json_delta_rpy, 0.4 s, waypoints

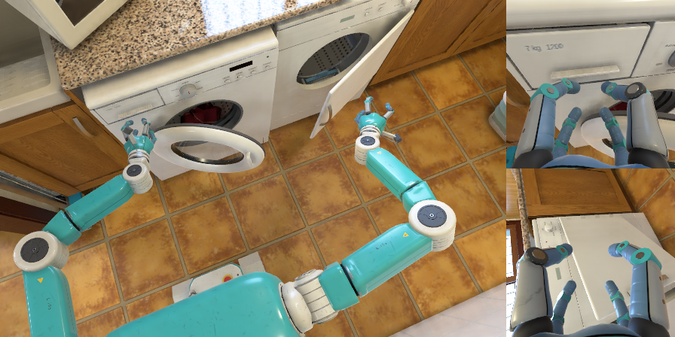R 504 -744 733, 65 -64 -40, 31 71 -64, 66, tips 0 -40 123, 39 0 123, 0 39 123, -39 0 123. L 723 10 757, 92 -15 -36, 13 -74 66, 42, tips 0 28 123, 27 0 123, 0 -27 123, -27 0 123. Camera 174 -169 1701, 28 -11 -95, -37 -93 0

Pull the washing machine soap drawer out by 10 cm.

{"right": {"position": {"x": 0.1, "y": -0.2, "z": 0.0}, "thumb": {"thumb_x": 0.0, "thumb_y": 0.6, "thumb_z": -0.5}, "index": {"index_x": 0.3, "index_y": 0.0, "index_z": 0.0}, "middle": {"middle_x": 0.0, "middle_y": 0.3, "middle_z": 0.0}, "ring": {"ring_x": -0.3, "ring_y": 0.0, "ring_z": 0.0}}, "left": {"position": {"x": 28.2, "y": -1.2, "z": 1.8}, "rotation": {"roll": -0.1, "pitch": -0.4, "yaw": 0.2}, "grip": 0.34, "thumb": {"thumb_x": 0.0, "thumb_y": 0.3, "thumb_z": 0.1}, "index": {"index_x": 0.5, "index_y": 0.0, "index_z": 0.1}, "middle": {"middle_x": 0.0, "middle_y": -0.2, "middle_z": 0.3}, "ring": {"ring_x": -0.3, "ring_y": 0.0, "ring_z": -0.5}}}
